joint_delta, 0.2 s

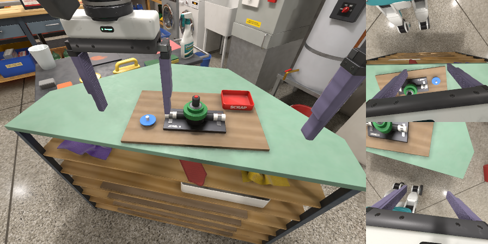R joints -19 132 42 114 132 -88 46, 355 -259 250, 0 0 -100, 0 -100 0, 128. L joints 120 33 -95 98 -64 98 -113, 422 127 232, 0 0 -100, 0 100 0, 128. Torso joints 364. Base. Camera 151 6 456, 71 5 -70, 7 -100 0

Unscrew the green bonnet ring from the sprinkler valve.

R499499499498500499498500 L500499500499500500500500 B525499437
